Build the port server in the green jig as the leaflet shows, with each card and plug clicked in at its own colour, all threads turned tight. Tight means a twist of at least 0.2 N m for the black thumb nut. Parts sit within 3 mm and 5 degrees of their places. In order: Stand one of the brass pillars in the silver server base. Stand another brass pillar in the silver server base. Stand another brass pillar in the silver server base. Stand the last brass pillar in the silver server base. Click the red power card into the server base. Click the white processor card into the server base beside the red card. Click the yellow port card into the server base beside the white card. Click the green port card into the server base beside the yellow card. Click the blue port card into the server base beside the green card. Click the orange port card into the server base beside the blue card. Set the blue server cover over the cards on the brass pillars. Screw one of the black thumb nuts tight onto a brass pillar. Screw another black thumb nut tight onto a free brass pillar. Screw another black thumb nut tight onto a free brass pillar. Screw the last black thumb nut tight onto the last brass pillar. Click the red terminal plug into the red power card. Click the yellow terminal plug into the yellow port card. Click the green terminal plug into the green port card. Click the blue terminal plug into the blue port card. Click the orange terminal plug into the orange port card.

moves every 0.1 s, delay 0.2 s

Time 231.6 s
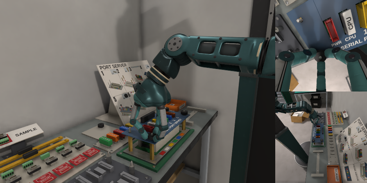C512 R508558364500600500600500495019t500480651i515508650m485509650e576498321

R499500501500528499500
R498499501500528500500
R498499501500516501500
hold
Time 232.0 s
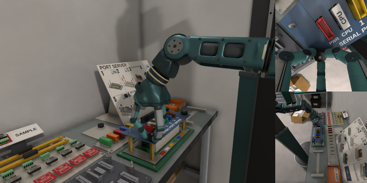C512 R508557364500600500594500467020t500481651i515509651m485509651e581497324

Ri480487487m518488488
hold
Rt500508497i488493494m511493495
R500499502t500501500i499499500m501499500
R500498502t500499500i501500500m499500500
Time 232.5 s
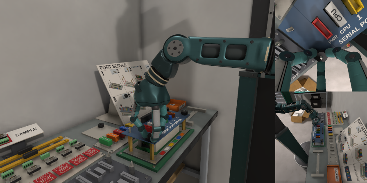C512 R508558364500600500593500463020t500481651i516509651m485509651e581497324

R500498501t500499500i501501500m499500500
R500498500t500498500i502501500m500500499
R501498500t500497500i502501500m499500499
R501493500i502501500m499501499
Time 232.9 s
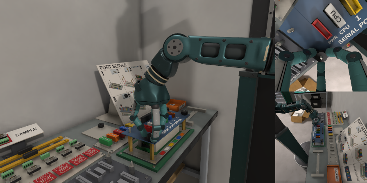C512 R508557365500600500593500462025t500479651i518510652m482511652e581497324

R500483500501498500500t500499500
R497476503501496500500t500499500i503502500m498501500
R492475510501492500500t500498501m497502501
R484483519501489500500
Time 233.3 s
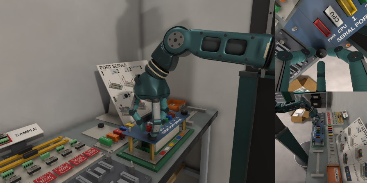C512 R507550365499600501594501465029t500477651i520512652m480511651e581497324

R476498530501488501500t500498501i501501501m498501501
R469509537501488501500
R467514541502488501500
R466516542502488501500t500499500
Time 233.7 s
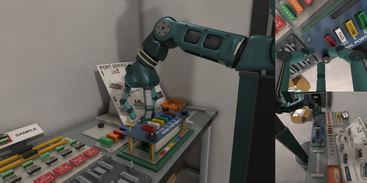C512 R498548377498600503598502482035t500475652i523513652m478513652e565502330

R467517541502488501500
R466516541502488501500
R466516541502488501500
R466516541502487501500
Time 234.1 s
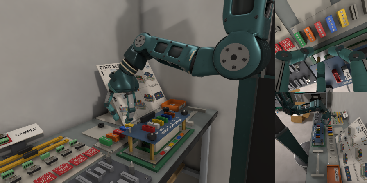C512 R483555396497600505600503500035t500474652i523513653m478513652e548504345

R467517541502487501500
R467516541502488502500
R469516539501489502500
R473514534501490501500
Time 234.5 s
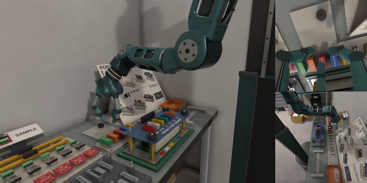C512 R469562415494600506598504519035t500474652i523513653m478513652e532498364

R480511525502492501500
R487507516501495500500
R495503506500498500500
hold
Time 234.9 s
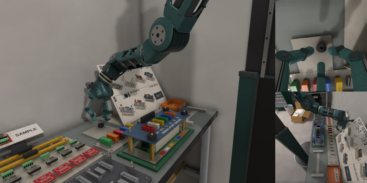C512 R459567427493599507595505531035t500474652i523513653m478513652e520488380

hold
hold
R500501500
hold
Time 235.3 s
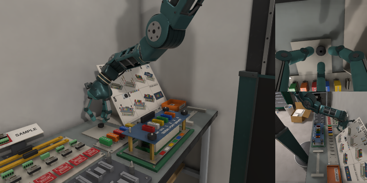C512 R459567427492599507595505531035t500474652i523513653m478513652e520487381

R500506500
R501512499
R500515500
R499514500t500501500i498499500m501500500
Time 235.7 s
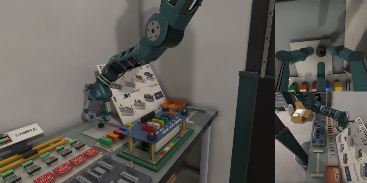C512 R459570427492599507595505531035t500474652i523513653m478513652e519486382

R500510500t500504500i495497500m503498500
Rt500504500
Rt500504501i495497500m503498501
Rt500504501i496498500m503498501
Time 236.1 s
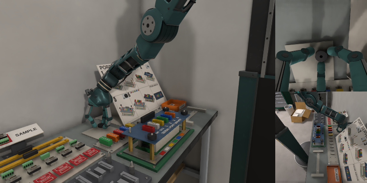C512 R459574427492599507595505531029t500477652i519511653m480511652e516482385

R500501500t500505500m504498500
Rt500503498i497498498
Rt500507496i490494495m508495496
R500501500t500511494i484491491m514492492
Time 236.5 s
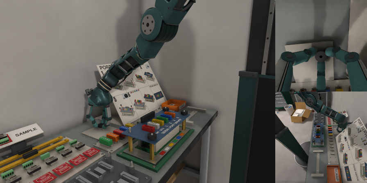C512 R459574427492599507595505531023t500480653i517510653m482510653e516482386

R500495500501499500500t500512494i483490490m515491491
R500486499i484491491
R505482492500496500500
R511482484500493500500
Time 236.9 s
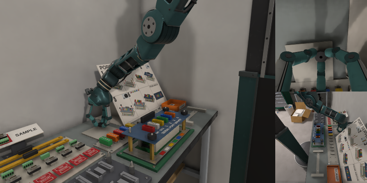C512 R459572427492599508595505532020t500481652i515509652m484510651e518485383

R519483474500491500500
R524483466500489500500
R527483461500488500500
R527483460499488500500
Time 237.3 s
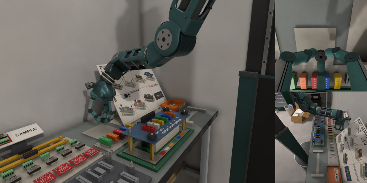C512 R466564416491599507590505544020t500481652i515509652m484509651e529495370

R527484461499488500500
R526484461500488499500
R526484461500488499500
R526484461499488500500
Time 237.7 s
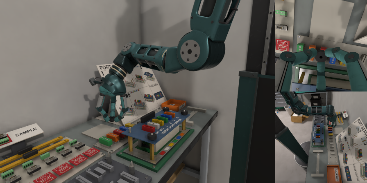C512 R478556399490599505580505560020t500481652i515509652m484509651e540502356

R525485463499488500500
R524486465499488499500
R519488472499491499500
R513492480500494500500
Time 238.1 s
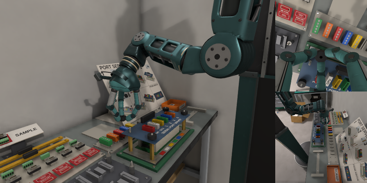C512 R489549382490599503568505573020t500481652i515509652m484509651e550504344

R507496489
R502499497499499500500
hold
hold
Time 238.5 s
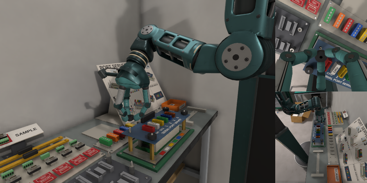C512 R492547377489599503564505577020t500481652i515509652m484509651e553504340

R499508500500500499500
R499516500500500498500
R500516500
R500512500
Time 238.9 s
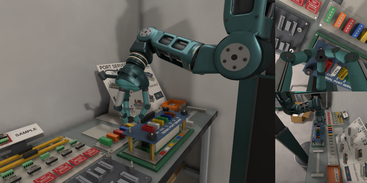C512 R492551377491600502564504577020t500481652i515509652m484509651e553504341

R500507500501500500500
hold
hold
hold
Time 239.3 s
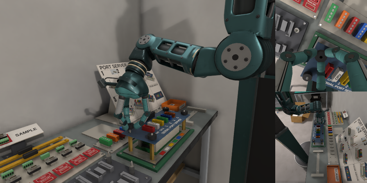C512 R492554377491600503564503577020t500481652i515509652m484509651e553504340

R500504500t500510496m514493493
R500509500500503500500
R500507500500517500500m514493493
R500502499500532500500m514494493
R499500500500539500500i485492492m513494494
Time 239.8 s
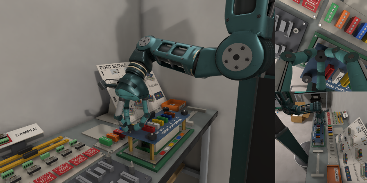C512 R492556377492600503568504573021t500481652i515509652m483510651e555504339

R499500500500541500500t500510496m513494494
R499500500501541500500t500509496i486492492m513494494
R500500500501541500500t500507497i489494494m510496495
R500500500500541501500t500502499i496498498m503498498
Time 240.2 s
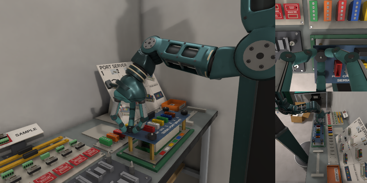C512 R492556377495600507597503524021t500481652i515509652m483510652e562503333

R499501500500535501500t500499500i501500500m499500500
R500501500500507499500t500499500i501501500
R501501501499477498500t500498500i501501500m499501500
R500502501498458498500t500498500i502501500m498501500
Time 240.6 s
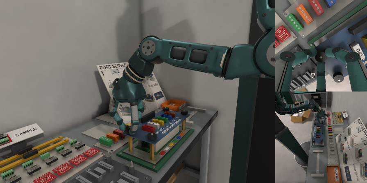C512 R492556376499600509596503473024t500480652i517510652m482510652e566502333

R499502500497450498500t500498500m498501500
R499500501497447498500m499500500
R500500501498446497500t500501500i499499500m500500501
R500500501498445497500t500504500i498499500m503498501
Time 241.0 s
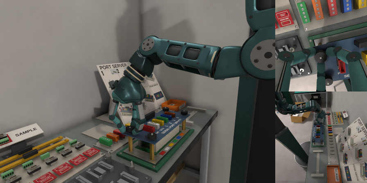C512 R492557376498600505594500535028t500477652i519511652m480511652e557504337

R499500501497446497500t500501500i499500500m500500501
R499500501497476498500t500503499i494497498m504497498
R500500500499520498500t500508497i489494495m509495495
R501500500500546499500t500509496i489493494m511494494
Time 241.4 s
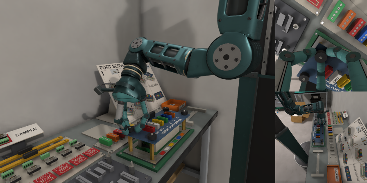C512 R492557377499600501543500590026t500478652i518510652m481511653e547504346

R502499499500554500500t500507497i492495496m509495496
R502499499500556500500t500507497i490495495m510494495
R501499499500556500500
R501499499501553501500t500503499i496497498m504497498
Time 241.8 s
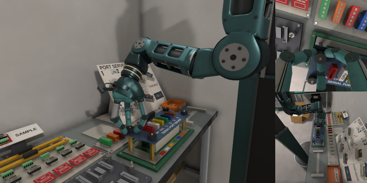C512 R492557377501600500590499544021t500480652i515509651m483510652e556504338

R501499499501549501500t500499500i501500500m499500500
R500499499501533501500t500499500
R499499499501497501500t500498500i501501500m499501500
R500500500500467500500i501501500m498501500
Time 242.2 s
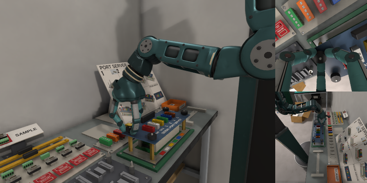C512 R492557377500600499596499472023t500479652i516509652m482510652e563503334

R500500500500453500500m499501500
R499500500500447500500
R499500501500445500500
R499500501500444500500t500502500i501500500m501499500
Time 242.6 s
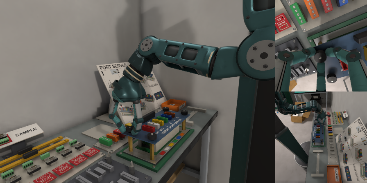C512 R493557376500600500598500520027t500477652i518510652m481511652e557504337

R499500501500444500500t500501500i499499500
R499499501499452500500t500505498i493496497m506496497
R500499500499490500500t500509496i487492494m512493494
R501500500500530499500t500511496i486492493m513492494
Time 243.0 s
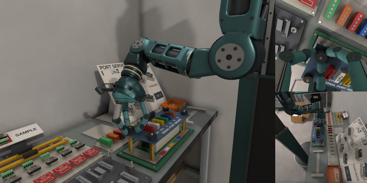C512 R492557377500600500551500586025t500479652i518510652m482511652e547504346

R501500499500550499500t500510496
R501500499500555500500
R500500499501556500500
R500500499501555500500t500507497i491495496m509495496
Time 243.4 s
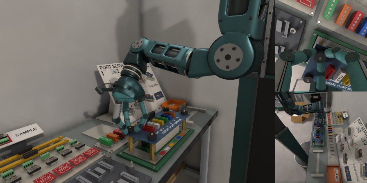C512 R492557377501600500582500557020t500480651i515509651m484509651e554504339

R500500499501551501500t500502499i497498499m503498499
R500500499501548501500t500499500i501500500m499500500
R499500500501523501500t500499500
R499500500500485500500t500498500i501501500m499501500
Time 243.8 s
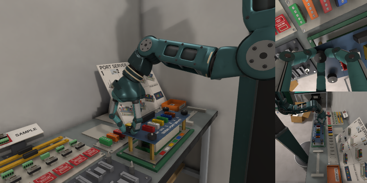C512 R493557377501600499598499481022t500480652i516509652m484510651e563503334

R500500501500460500500
R499500501500450500500
R499500500500446500500i500500499
R500500500500444500500
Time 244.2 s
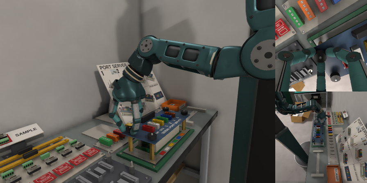C512 R493557377500600499600500506026t500477652i517510652m482510652e558503336

R500500501500444500500t500503501i501501501m498501501
R499500501500445500500i502501501
R499500500499462500500t500499500i500500501m501500500
R500500500499503500500t500504497i494496497m507496497
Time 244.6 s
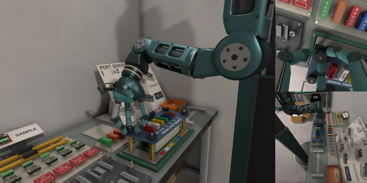C512 R492557377500600501562500578027t500478653i519511652m481511652e549504345

R501500500500538499500t500510496i486492494m514492494
R501499499500552500500t500511496i487492493m514492493
R501499499500555500500t500508497i492495496m511494495
R500499500500556500500t500509496i490494495m512493494
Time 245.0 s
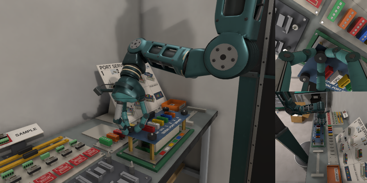C512 R492557377501600500573500568021t500480652i515509651m483510652e553504341

R500499500501554500500t500505498i494496497m507496497
R500499500501550500500t500501500i499499500m501499500
R500499500501545500500t500499500i501500500m499500500
R500499500501529501500t500499500i501501500
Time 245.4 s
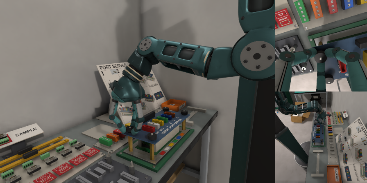C512 R492557377501600499600499493022t500480652i515509651m483510652e562503334

Rt500498499i502501499m499501499
R499500500500502500500
hold
hold
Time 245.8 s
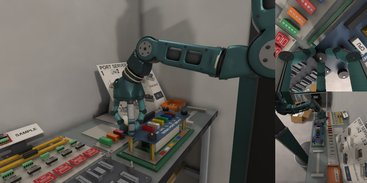C512 R492557377500600500591500460026t500478652i517510651m481511652e564503334

R501500500500481500500i501501500
R501500500500462500500t500500501i502501501m499501501
R500500500500452500500t500499501i502501502
R499501500500447500500i502501502
